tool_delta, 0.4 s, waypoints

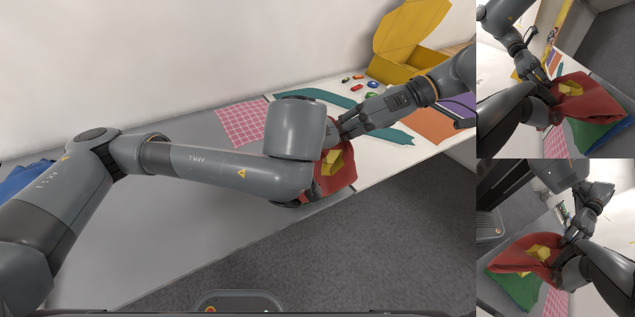R 276 329 357, -27 89 36, -90 -11 -41, 0, tips 19 48 120, 25 61 126, 6 57 124, -13 52 121. L 153 329 302, -10 89 45, -91 11 -41, 1, tips 16 -49 122, 25 -67 124, 6 -65 125, -14 -61 121. Base. Head 0 50. Camera 1294, 0 77 64, 100 0 0

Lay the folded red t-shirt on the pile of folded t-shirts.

R475492610500537500500t503522488i498476490m500490495r500501500 L475510610500537500499t506470482i499514495m500514495r500500500 B500500500
